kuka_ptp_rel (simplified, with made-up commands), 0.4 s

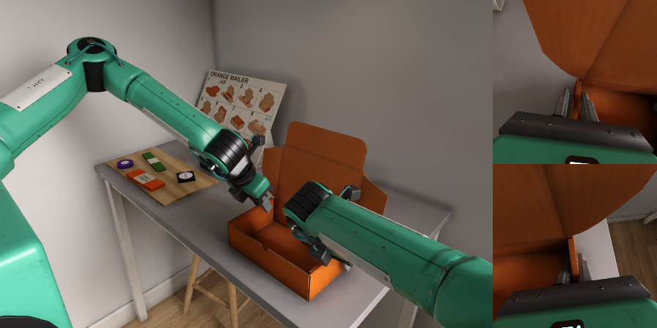R joints 88 35 -99 109 -126 79 78, 634 -134 25, 51 -8 -86, 1 -100 9, 14. L joints 111 27 -122 109 -112 59 88, 636 95 65, 52 -1 -86, -4 -100 -1, 23. Torso joints 517. Base. Camera 122 -395 525, 62 65 -44, 72 -69 -2

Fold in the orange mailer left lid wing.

R: PTP_REL {A1 0.01, A2 0.06, A3 0.02, A4 0.00, A5 0.04, A6 -0.04, A7 -0.05}
R: GRIP(10.7)
L: PTP_REL {A1 0.93, A2 12.60, A3 1.06, A4 0.67, A5 7.47, A6 -16.22, A7 -32.17}
L: GRIP(15.3)
